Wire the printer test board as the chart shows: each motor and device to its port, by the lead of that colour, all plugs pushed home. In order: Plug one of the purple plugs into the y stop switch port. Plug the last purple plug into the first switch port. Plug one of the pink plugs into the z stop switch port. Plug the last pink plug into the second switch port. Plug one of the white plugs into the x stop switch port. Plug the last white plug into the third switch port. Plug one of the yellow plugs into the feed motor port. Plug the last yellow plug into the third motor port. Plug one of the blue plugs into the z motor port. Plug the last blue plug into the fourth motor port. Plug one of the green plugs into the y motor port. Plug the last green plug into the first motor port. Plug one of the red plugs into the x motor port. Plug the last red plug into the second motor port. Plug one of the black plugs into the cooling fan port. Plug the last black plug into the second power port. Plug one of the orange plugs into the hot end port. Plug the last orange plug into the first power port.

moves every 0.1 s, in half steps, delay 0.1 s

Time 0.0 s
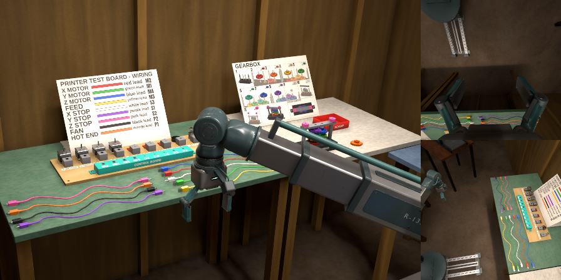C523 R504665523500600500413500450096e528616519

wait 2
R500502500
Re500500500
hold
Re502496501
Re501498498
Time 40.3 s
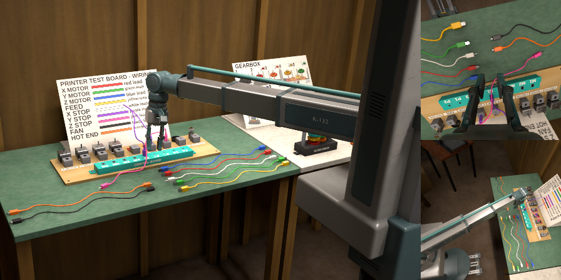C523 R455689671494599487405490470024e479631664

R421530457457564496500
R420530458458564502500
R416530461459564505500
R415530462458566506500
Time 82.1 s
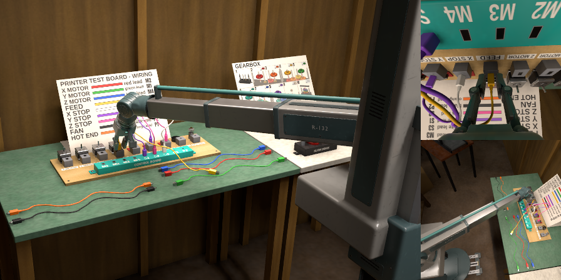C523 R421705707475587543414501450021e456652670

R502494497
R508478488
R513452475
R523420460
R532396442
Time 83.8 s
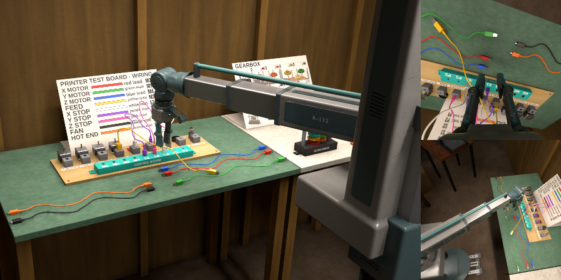C523 R467685674502600504436504423024e486627656

R637560545461458442500
R637560545466458442500
R631558544472462444500
R616550538475466451500
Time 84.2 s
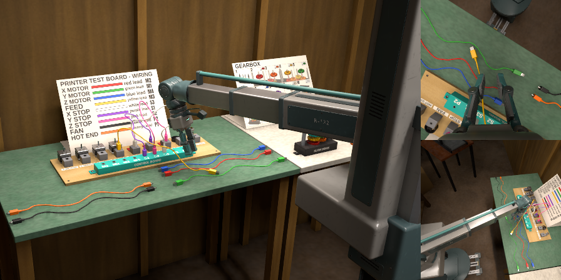C523 R491696682536592486459502409024e490638672

R589538531483474460500
R560526522488482474500
R532514513495490485500
R512506508
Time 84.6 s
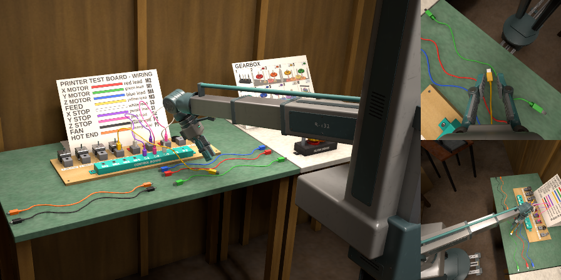C523 R506702686557581484473500404024e492651679

R501500503499498497500
R499500502
hold
hold
R500516500498496499500
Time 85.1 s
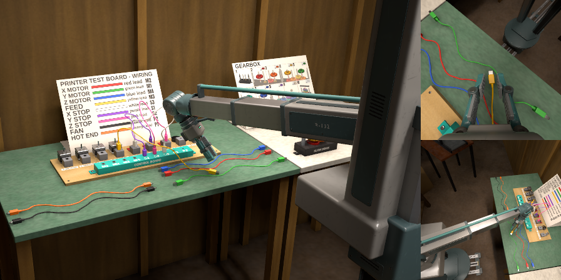C523 R507702687558580485474500403024e492653679

R500534500499492497500
R498550499499488494500
R498558499499486494500
R498552499
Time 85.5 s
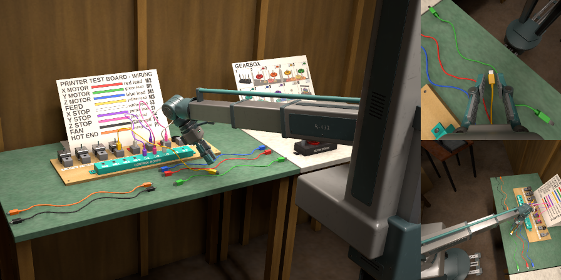C523 R507707687560579486478500402024e491657678

R500540500500496500494
R501522498
R500510500500500500500
hold
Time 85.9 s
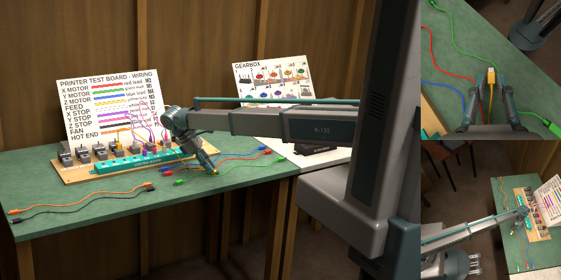C523 R507715687562578489482500402023e490664677

R498500499501496498500
R498500499500482493500
R500500500498468485500
R499500502499456476500
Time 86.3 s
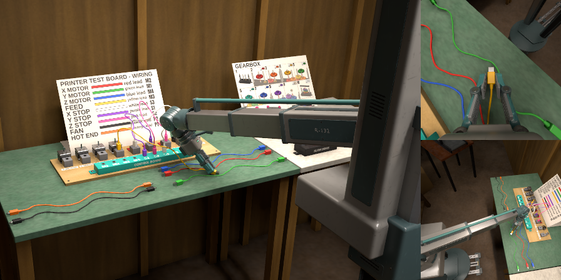C523 R506715687563577491485500401018e489665676

R499500502501452469500
R500500500503450462500
R500500500506454457500
R500502500507468467500
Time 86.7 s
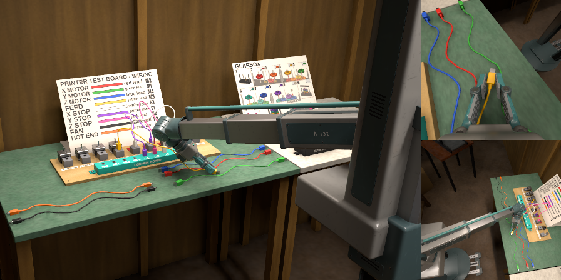C523 R506715687575565510513500401018e483671667

R499502502504484483491
R500500500500494496491
R500500500500498500491
R500500500500500500492
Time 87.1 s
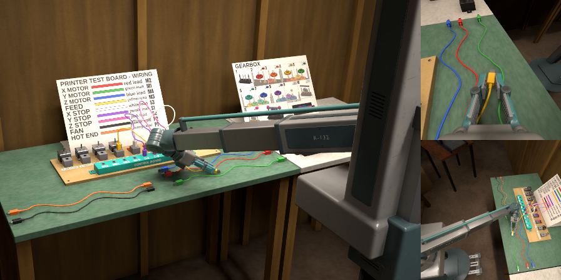C523 R506715687582553523527500404016e480677661

R500500500500500500492
R502500501500500500492
hold
hold
R500500500
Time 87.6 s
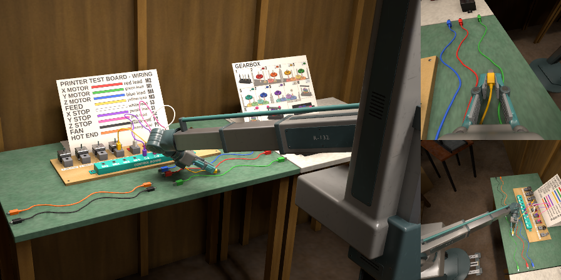C523 R506715687581553523528500404015e480677660

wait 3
R497478498502504501500
R491456492504510505500
R471450474508528521500
R449458458511546538500
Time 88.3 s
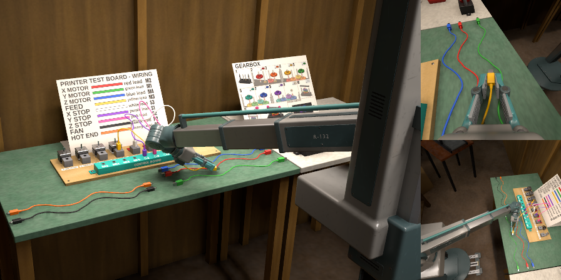C523 R505711686581554521524502403015e479674661

R430468446515560547500
R423472442517568544500
R423474439518570538500
R425476440520572532500
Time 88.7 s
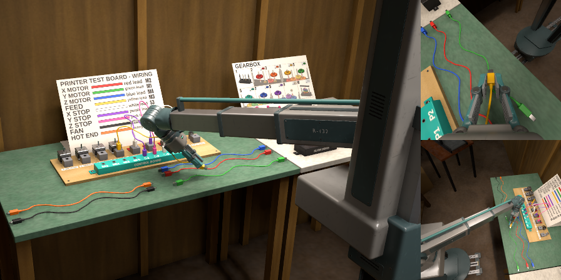C523 R494705677568573501487513402015e476660663

R422474440516572527500
R422474440514572523500
R422474440510574518500
R423474439508574517500
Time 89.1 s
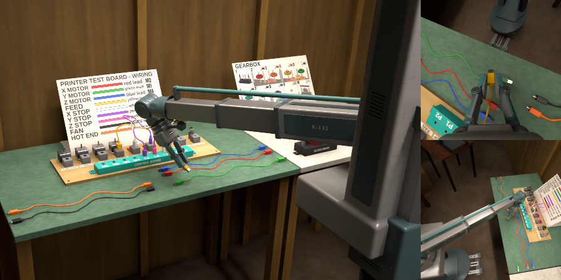C523 R480700667552584483445517418015e472650663

R422474440509574520500
R421474442514572526500
R424478449519572526500
R427480458524572525500
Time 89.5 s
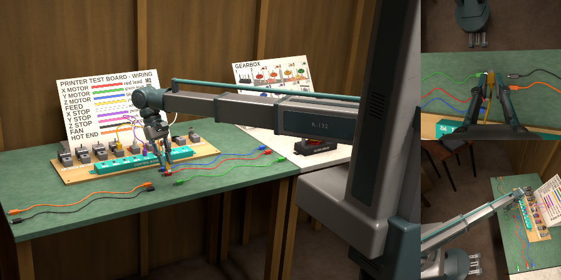C523 R467696656530591471414513451015e470642661

R431482475527572517500
R437486488530572512500
R443492504532570506500
R449496517533570500500
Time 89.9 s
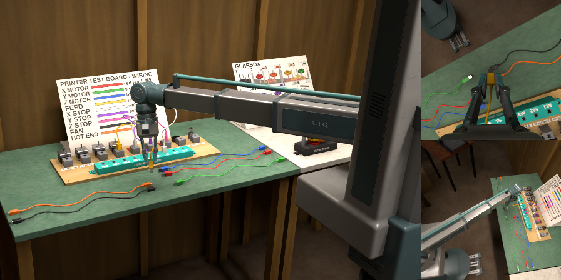C523 R455693652510597478401509494015e471636653

R451498528535570494500
R454500535535570489500
R460502541535570487500
R465504544535568487500
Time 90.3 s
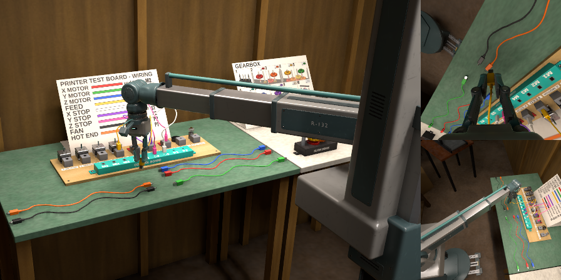C523 R446692657508600496408509538015e465634648

R464504546534568484500
R460506551535568482500
R451512566536564480500
R441518581535556479500
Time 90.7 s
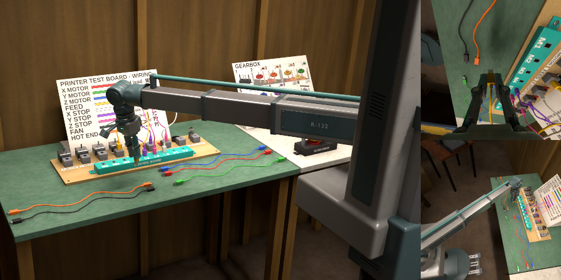C523 R440693665519598511432505573015e453635648

R436524589527536480500
R437528590518518483500
R450524577509504489500
R465516558
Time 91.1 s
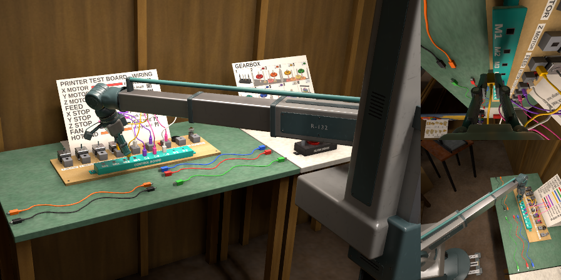C523 R429697681534592520449500586015e434642657

R481508533501500498500
hold
hold
hold
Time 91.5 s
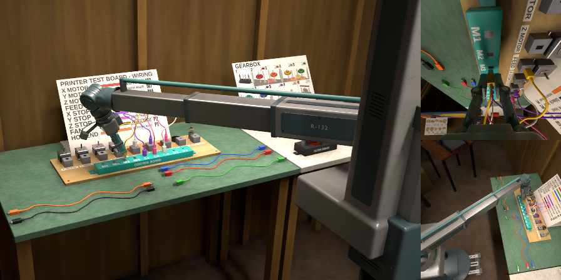C523 R426699687535591521450500586015e428645664

hold
R500506500500498500500
R498514499
R498518499
R497516501
R499510502
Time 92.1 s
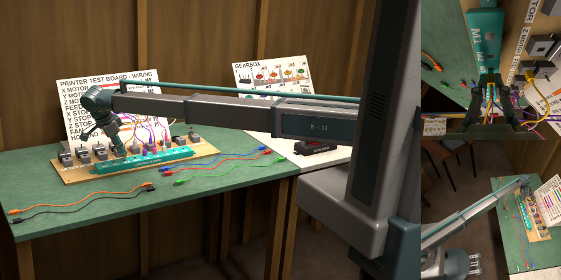C523 R425701687535591521449500586015e428646663

hold
hold
R500512500
R500520500
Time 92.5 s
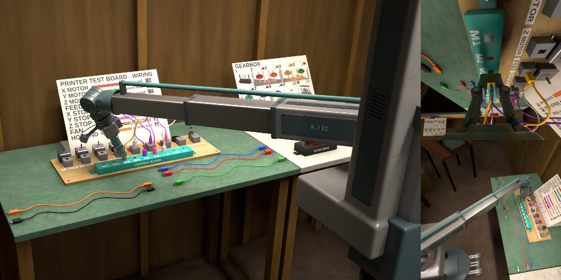C523 R425702687535591521449500586015e427647663

R500526500
R500528500
R500526500
R500518500
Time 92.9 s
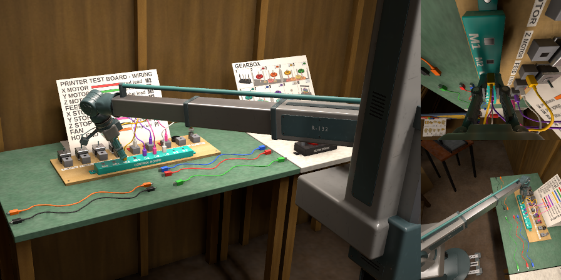C523 R425704687535591522449499586015e427649663

R500510500
R500504500
R500500500
R502496501
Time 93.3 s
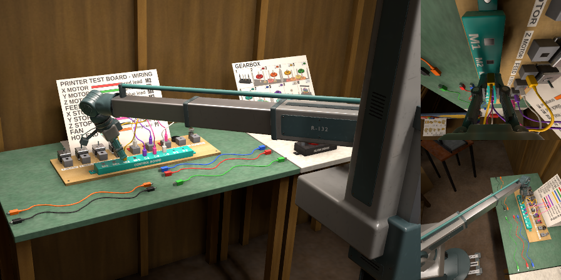C523 R425704687535591521449500586015e427650663

hold
hold
R500496500500500500514
R500496500500500500508
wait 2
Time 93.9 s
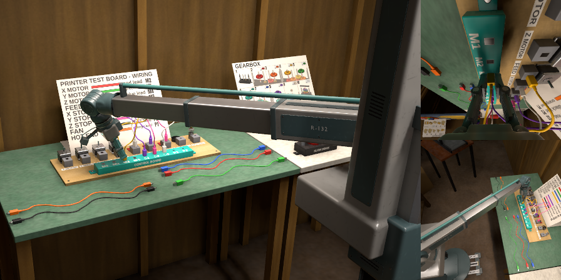C523 R425704687535591521449500586015e428649663

hold
hold
hold
hold
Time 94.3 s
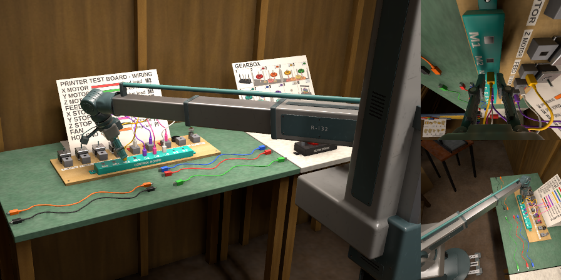C523 R425703687535591521449500586023e428649664

R495492497
R488472492
R486448477
R490428453
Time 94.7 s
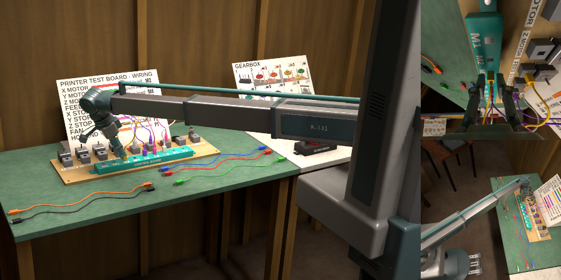C523 R424701686535591521449500586023e427647663

R508424424499500502500
R533436400496500507500
R559458400490502520500
R578482426478502538500
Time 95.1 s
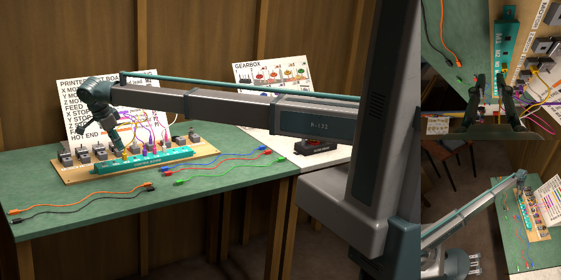C523 R426689672532593520449500586023e429636653

R585500460468502553500
R584510492463502562500
R576516511462504566500
R573520523462504566500
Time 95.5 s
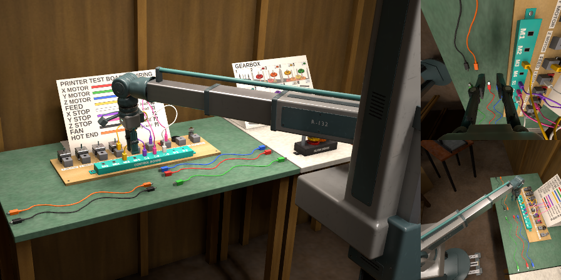C523 R441689665502600502450500587023e457631651

R569524533462504566500
R567526543462504566500
R564532555464504567500
R561536568465504566500
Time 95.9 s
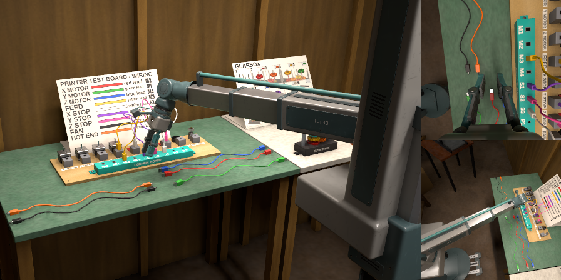C523 R453693671463591480452500588023e490637665

R557538574466502564500
R553538577467502562500
R547534568473502554500
R538526553479504541500
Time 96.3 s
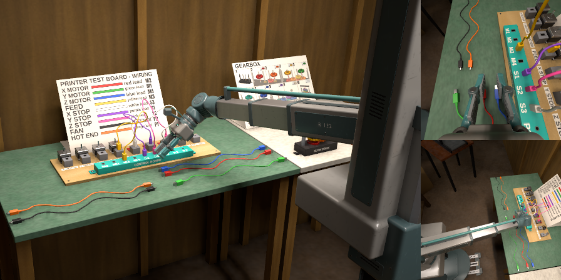C523 R463700684432565465453500588023e515655683

R523516534487502527500
hold
hold
hold
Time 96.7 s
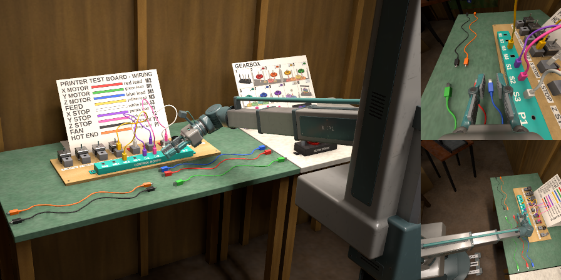C523 R467702690423550461455499589023e526667692

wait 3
R498516499498496499500
R499534497498492499500
R499552497498490499500
R499558497498490499500
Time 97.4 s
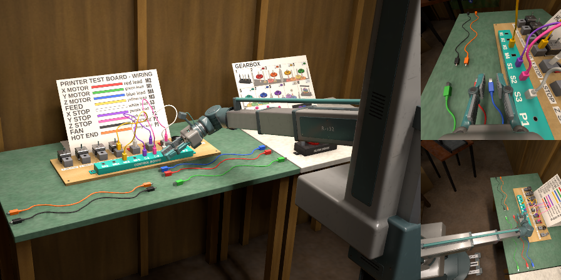C523 R467705689424550459453500588023e525669693

R498552499498492499500
R500540500
R500524500
hold
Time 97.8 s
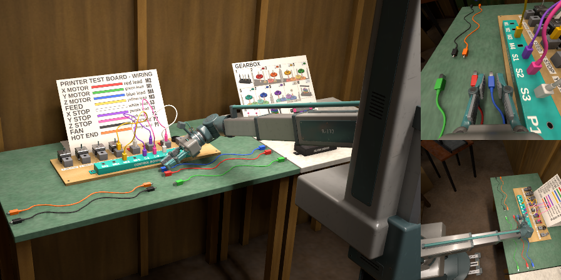C523 R467714689426550455448501586023e523677696

hold
R500500500500500500477
hold
hold
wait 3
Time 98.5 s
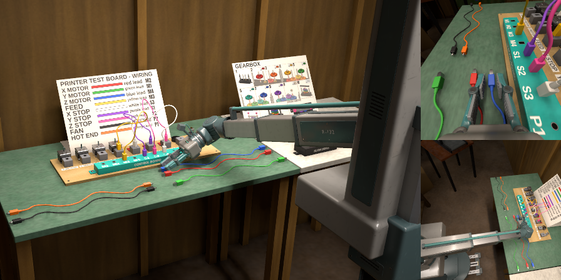C523 R467715689426550455448501586023e523679696

hold
hold
hold
hold
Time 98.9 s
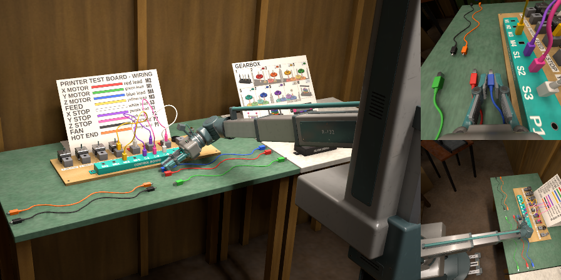C523 R467715689426550455448501586013e523679696

R498478496504500498500
R493458488508498491500
R482450469520494472500
R470456450534490455500
R461464439543486444500
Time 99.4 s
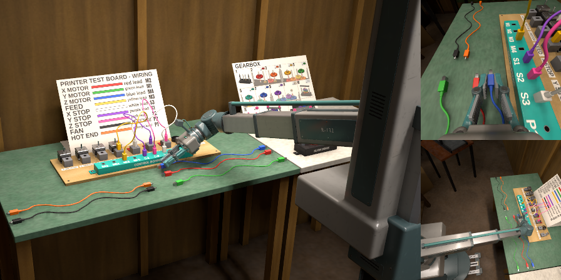C523 R466710687430556456447500585013e520671693

R459466434546486439500
R457468434547486438500
R453468432549484439500
R445470427549482441500
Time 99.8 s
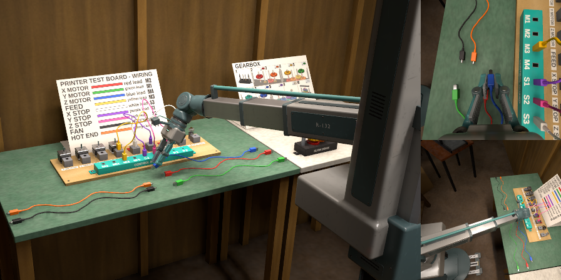C523 R459704676459586471440498580013e500650675

R434472422552478445500
R419476415554474449500
R405482408553468454500
R394488406552464460500
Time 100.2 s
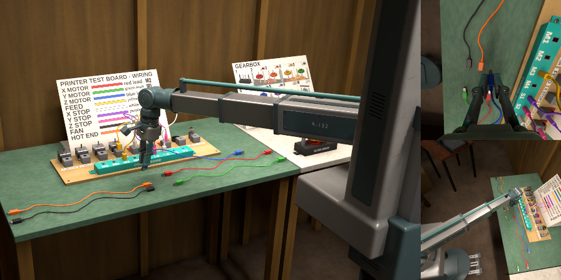C523 R448699662493600497429497571013e473639651

R387492406550460463500
R387492421548456466500
R394492444544450471500
R415492500535440479500
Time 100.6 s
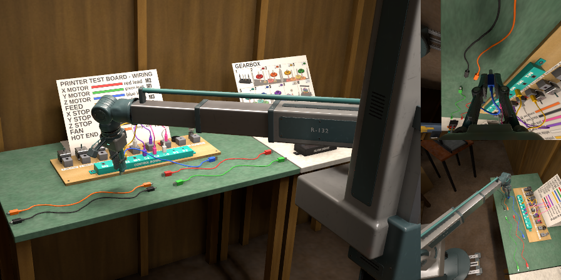C523 R428697646514595529414497551013e444640622

R437492557524432489500
R459492605512424496500
R475494624504422500500
R483498622502420501500
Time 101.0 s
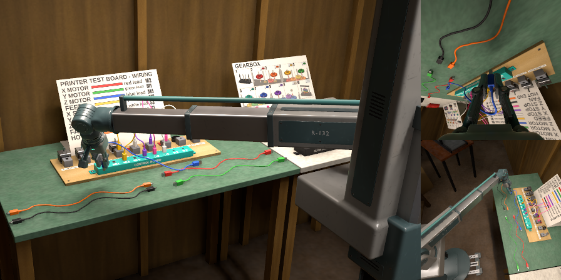C523 R415695652507587549401500513013e436643617

R485502616501422503500
R483510620500428504500
R479514629500440504500
R475520631499460502500
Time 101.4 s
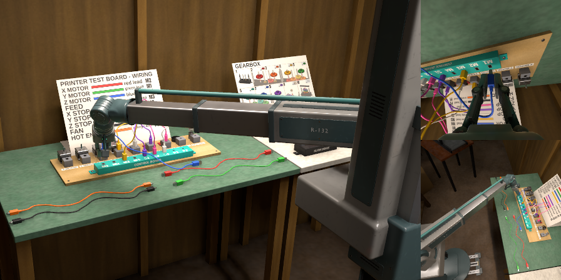C523 R412696673483587547406500467013e445644636

R475520621
R479518596
R485514569
R492508538
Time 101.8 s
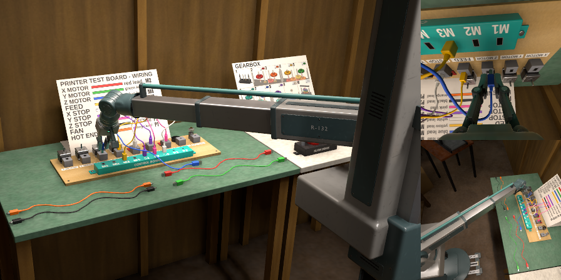C523 R408699694475587543413499451013e444647658

R496504517
hold
hold
hold
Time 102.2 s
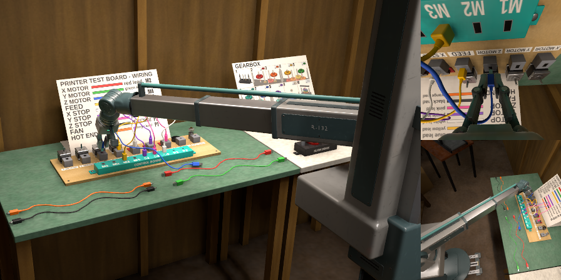C523 R407700699474587543413499451013e443648662

R500506500
R500514500
R500518500
R500516500
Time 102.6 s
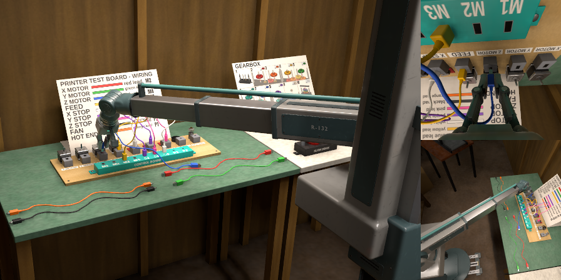C523 R407701699475587543413499451013e443649662

R500510500
hold
hold
hold
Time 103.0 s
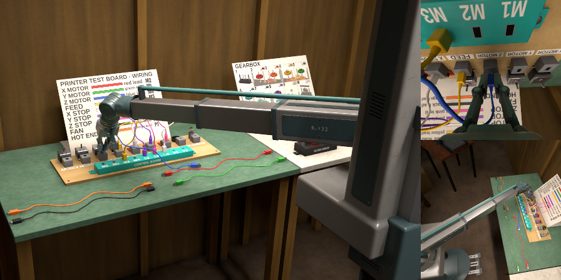C523 R407703699474586543413499451013e443651662

R500512500
R500520500
R500526500
R500528500
R500526500
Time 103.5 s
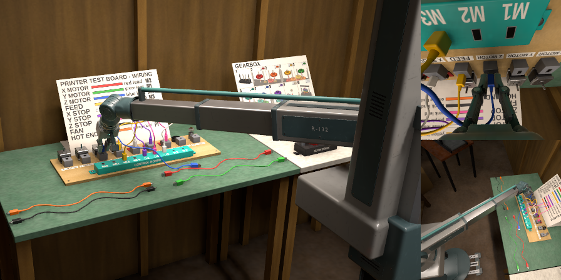C523 R407704699474586544413499451013e443652662

hold
R500512500
R500504500
R500500500
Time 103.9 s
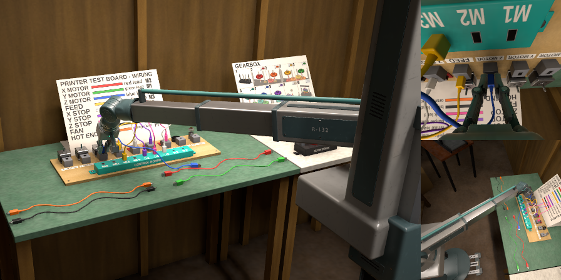C523 R407705699474586544413499451013e443653662

R500498500
hold
R500498500
hold
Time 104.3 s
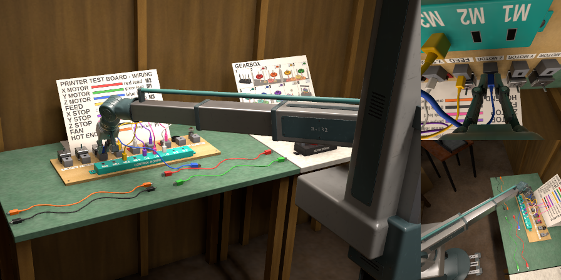C523 R407705699475587543413499451013e443652662

hold
hold
R500498500500500500515
R500498500500500500508
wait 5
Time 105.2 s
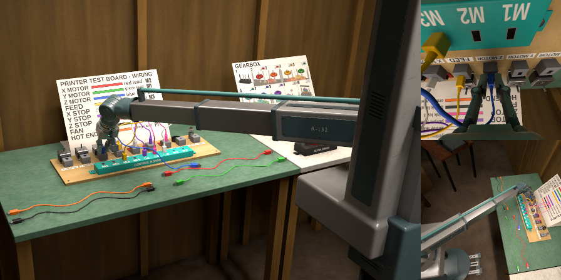C523 R407705699475587543413499451020e443652662

hold
R501498498
R505484492
R511464483
R519434467
